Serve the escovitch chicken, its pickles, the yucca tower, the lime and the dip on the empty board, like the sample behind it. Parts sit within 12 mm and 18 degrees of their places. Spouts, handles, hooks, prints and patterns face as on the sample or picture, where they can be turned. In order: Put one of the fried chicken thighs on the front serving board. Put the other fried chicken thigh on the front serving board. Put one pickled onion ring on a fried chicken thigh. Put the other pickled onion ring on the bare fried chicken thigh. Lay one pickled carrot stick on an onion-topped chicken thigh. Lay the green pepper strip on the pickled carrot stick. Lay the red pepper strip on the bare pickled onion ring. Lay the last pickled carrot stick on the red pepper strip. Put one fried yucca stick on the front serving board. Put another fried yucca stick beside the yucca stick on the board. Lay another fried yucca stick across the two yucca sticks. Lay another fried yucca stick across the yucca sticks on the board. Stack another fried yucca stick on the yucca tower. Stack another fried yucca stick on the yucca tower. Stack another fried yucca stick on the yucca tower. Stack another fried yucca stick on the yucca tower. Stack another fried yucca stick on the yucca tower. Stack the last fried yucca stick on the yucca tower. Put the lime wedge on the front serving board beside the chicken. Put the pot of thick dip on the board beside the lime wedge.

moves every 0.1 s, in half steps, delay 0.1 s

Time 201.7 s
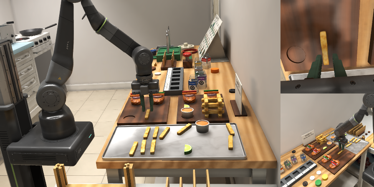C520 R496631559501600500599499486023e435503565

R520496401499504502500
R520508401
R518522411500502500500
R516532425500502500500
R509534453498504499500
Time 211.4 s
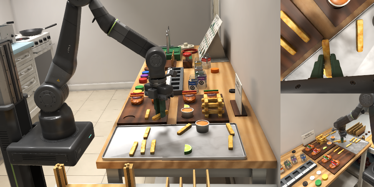C520 R508630543500600500563500423014e443506560

R487494567500566500500
R488498568500566500500
R486500569502566501500
R484506568502560501500
R487510565500552500500
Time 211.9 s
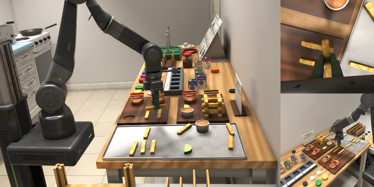C520 R504630562500600500509500400014e440505567

R487520559500540500500
R490526549501528498500
R493526529503514499500
R497520510
R498512499500502500500
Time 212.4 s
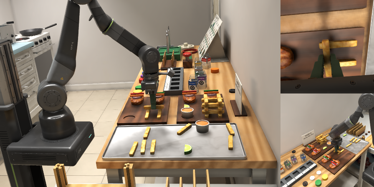C520 R502636572500600500487500401014e442507573

hold
hold
hold
R499500497500500500509
hold
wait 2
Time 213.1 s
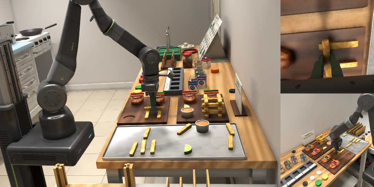C520 R502637572500600500486500401023e443507573

R498488499
R498472499
R506458487500494500500
R520448464500484500500
R538452441500472500500
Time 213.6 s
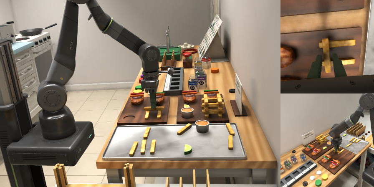C520 R504630570500600499489499401023e439505570

R550470424500462500500
R556488413500452500500
R559500410500442500500
R559510410500436500500
R556520411500436500500
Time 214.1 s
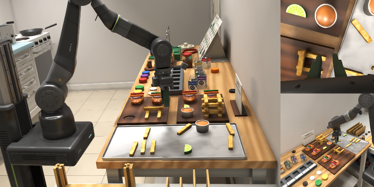C520 R518625549500600500532500405023e449509561

R552530418498438499500
R544542428498444499500
R534544448498456499500
R518538472501468498500
R505524491501478498500
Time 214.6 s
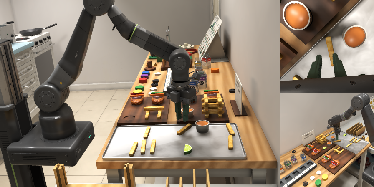C520 R530635530499600500573501431023e463518553

hold
R498500499
hold
hold
R497508501
R497520501498502499500
